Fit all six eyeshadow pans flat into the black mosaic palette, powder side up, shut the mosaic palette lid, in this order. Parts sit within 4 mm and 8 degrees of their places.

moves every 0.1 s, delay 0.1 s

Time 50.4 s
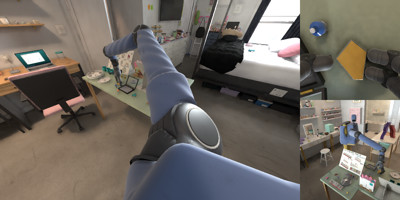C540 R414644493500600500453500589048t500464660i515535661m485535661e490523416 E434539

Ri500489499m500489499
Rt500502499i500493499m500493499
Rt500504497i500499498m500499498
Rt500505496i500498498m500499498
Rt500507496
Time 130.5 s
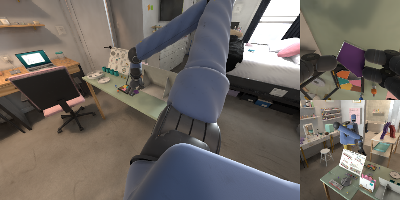C540 R465627434487592538425515436039t500469659i515530660m485530660e569491396 E434539

R479502519486524503500
R481504516487522502500e481532523
R483504515489520501500e480530521
R485504514491519500500
R486504513492518499500
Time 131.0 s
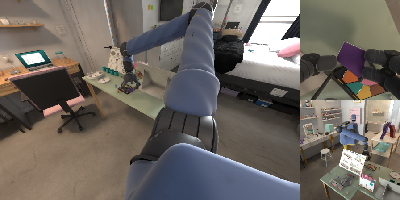C540 R454630444494599515403498475039t500469659i515530660m485530660e557503407 E434539

R486504513492519499500e467502509
R486505515493521499500e459487503
R485506516495521499500e454481500
R486505513497519500500e464490501
R489504510499515501500
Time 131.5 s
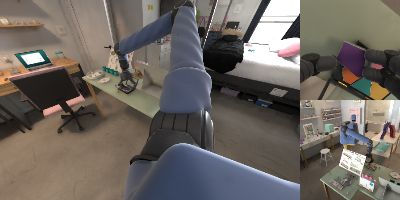C540 R446634453500600501401500514039t500469659i515530660m485530660e537499410 E434539

R495502506500509501500
hold
R501498498501500501500
hold
hold
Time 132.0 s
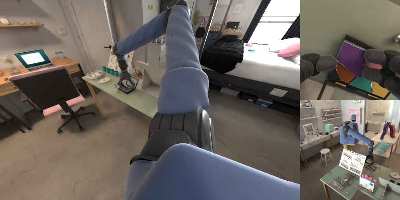C540 R443636456500600500404500529039t500469659i515530660m485530660e532499410 E434539

R499503500
R498507500
R499507500
R501505499500501500500
R501503499
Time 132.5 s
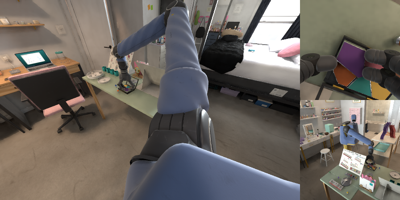C540 R443639456500600500404500529039t500469659i515530660m485530660e531501411 E434539

R500502499500500500500
R500501499t500507496i500495498m500495499
R500499500
R500498502
R500499503
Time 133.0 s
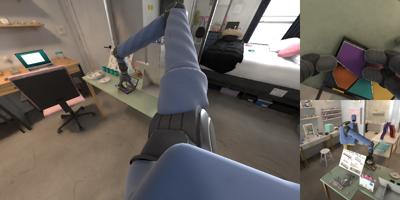C540 R442641457500600500404500529039t500469659i515531660m485531660e530502412 E434539

R500498504
R500498505
R500499503
hold
R500500499
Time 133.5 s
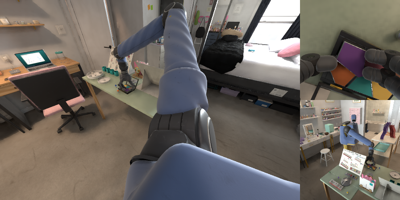C540 R442641459500600500404500529039t500469658i515531660m485531660e529502412 E434539

R501501499t500505498i500496499m500496499
Rt500502500i500498500m500499500
R500499499t500499500i500501500m500501500
Rt500498500i500502500m500502500
Rt500497500i500503500m500503500
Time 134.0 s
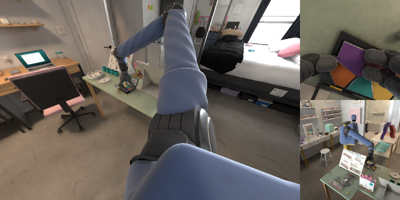C540 R442642459500600500404500529039t500469659i515531660m485531660e529502412 E434539

hold
Ri500502500
Ri500502500m500502500
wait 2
R501498499
Rm500501501
hold
R500496499
R500487499i500499500
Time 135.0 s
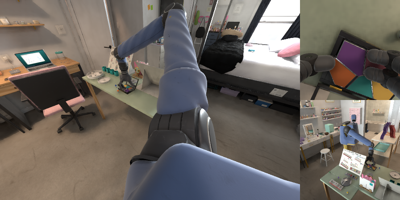C540 R442642459500600500404500529046t500466659i515534660m485534660e529502412 E434539

R500476499501498500500t500499500m500499500
R499470499503491500500
R498471499505482500500
R497478500507475500500
R496483501509471500500t500497503i500505507m500505506
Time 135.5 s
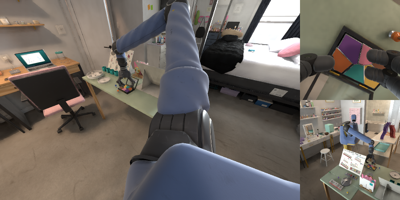C540 R441631459499600504401498515046t500465659i515533660m485534661e531495409 E434539

R497486501510470499500t500493512i500509517m500509516e501483491
R497486501511471499500t500487517i500509515m500509514e501482490
R496485500512471498500e501484490
R497485500512471497500i500505504m500505504e501486491
R497486501512471496500t500497501
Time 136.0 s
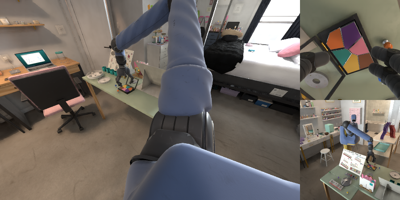C540 R439623461493597522409503459068t500453675i515544676m485544676e533484402 E434539

R496486501513471495500t500500499
R495486501513472493500t500499499
R495486501513473492500
R495486501513473492500e493486490
R496486502513473491500e493486490
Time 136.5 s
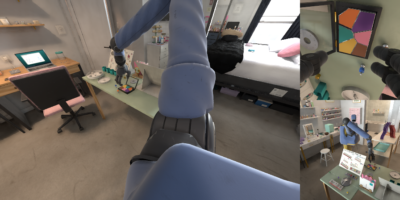C540 R436615463486590541450530419075t500451676i515548678m485548678e531472395 E434539

R495486502513473490500e495490493
R495487503513474489500e506503502
R496488504513474488500e506504503
R496488505513474487500e506505503
R495487505513475486500e507508505
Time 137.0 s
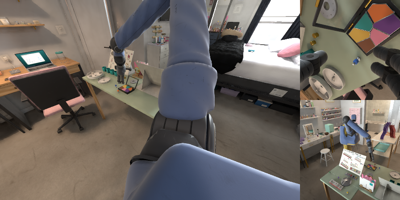C540 R433610466481583553498554416075t500450676i515548678m485548678e531469392 E434539

R496488505513476485500e500502501
R496488507514476484500e494497498
R495489507514476484500e503506505
R496491508513477483500e503508506
R497492510513478483500e497502502
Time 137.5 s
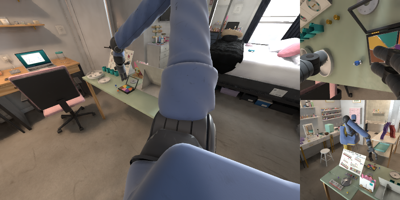C540 R430603471476573564556564448075t500450676i515548678m485548678e533469392 E434539

R496492511513478482500e503509507
R497493511513478481500e503509507
R499495512513479481500
R498495512513479480500e496503503
R498496511512479480500e503510508
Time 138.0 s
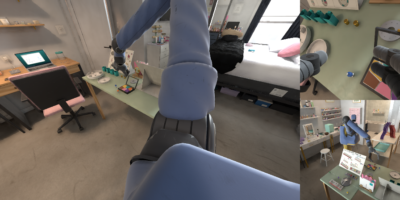C540 R428600477473566570587548489075t500450676i515548678m485548678e531469392 E434539

R499497513512480480500e496505505
R499498513513480479500e496507506
R499499514512481479500e502513510
R504506527509487486500
R509513537506493492500
